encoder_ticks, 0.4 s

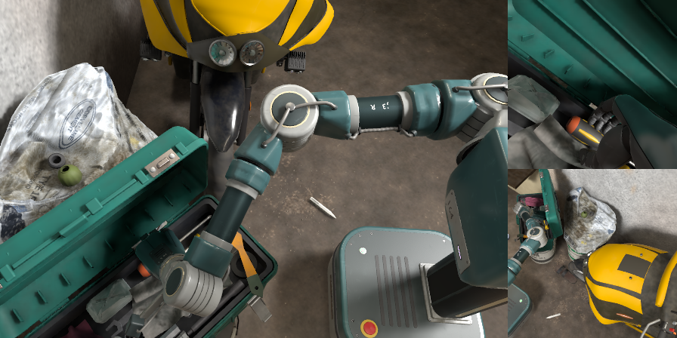R joints 89 -2 -106 66 -128 94 -65, 648 61 586, 13 -12 -98, 72 -67 18, 39, tips 15 20 124, 21 74 125, 4 73 125, -12 74 122, -27 76 109. Torso joints 354. Camera 434 270 1361, 3 -50 -86, -100 -6 0
3055,2026,846,2799,586,3121,1309,39,15,20,124,21,74,125,4,73,125,-12,74,122,-27,76,109,354

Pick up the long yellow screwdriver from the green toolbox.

3025,2026,895,2815,552,3159,1307,40,15,20,124,21,74,125,4,76,127,-12,74,122,-27,76,109,352
